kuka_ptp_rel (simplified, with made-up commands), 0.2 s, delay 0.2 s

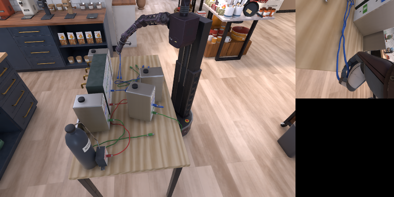R joints 28 75 -71 54 138 -23 -96, 366 -603 903, 1 -44 -90, 85 48 -22, 0, tips 14 30 90, 17 39 90, 6 37 56, -8 35 50, -18 33 46. Torso joints 834. Base. Camera 940 941 1830, -36 -60 -71, -85 52 0

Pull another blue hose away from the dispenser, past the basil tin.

PTP_REL {A1 -0.67, A2 -1.15, A3 1.23, A4 -2.21, A5 0.72, A6 -0.76, A7 -1.92}
GRIP(0.5)
